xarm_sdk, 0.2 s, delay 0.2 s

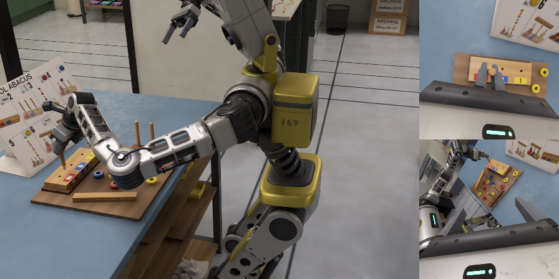R 408 -278 357, 20 79 -58, 77 -49 -40, 110. L 616 199 136, 55 -6 -83, -10 -100 0, 11. Base. Camera -242 1321 885, 28 -83 -48, -95 -30 -3
right.set_servo_cartesian([408.2, -278.1, 356.6, -145.7, -45.0, 31.7])
right.set_gripper_position(850)
left.set_servo_cartesian([616.1, 199.3, 136.1, 179.8, -33.5, -5.5])
left.set_gripper_position(83)
base.move(0.0, 0.0, 0.0)

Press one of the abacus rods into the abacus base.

right.set_servo_cartesian([407.9, -277.9, 356.8, -145.7, -45.0, 31.7])
left.set_servo_cartesian([631.7, 213.0, 122.0, 179.9, -33.7, -4.4])
left.set_gripper_position(0)
